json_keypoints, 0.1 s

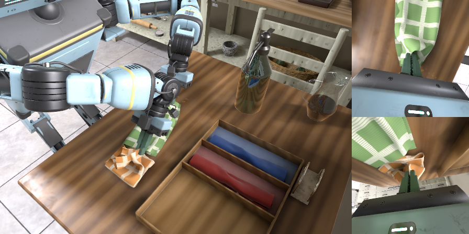R 522 -54 813, 1 -63 -78, 100 1 1, 3. L 450 191 803, 4 -37 -93, -99 -11 0, 2. Base. Camera 905 -378 1446, -43 56 -71, 80 60 0
{"right": {"points": [520.7, 21.6, 906.7, 510.9, -53.9, 813.2, 533.8, -53.6, 813.4]}, "left": {"points": [446.2, 235.0, 914.1, 439.3, 189.5, 802.7, 461.6, 191.9, 802.6]}, "base": [0.0, 0.0, 0.000]}

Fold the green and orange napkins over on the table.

{"right": {"points": [520.7, 21.5, 906.8, 491.9, -54.3, 813.2, 552.9, -53.4, 813.6]}, "left": {"points": [446.2, 235.0, 914.1, 438.3, 189.4, 802.7, 462.7, 192.0, 802.6]}, "base": [0.0, 0.1, 0.000]}
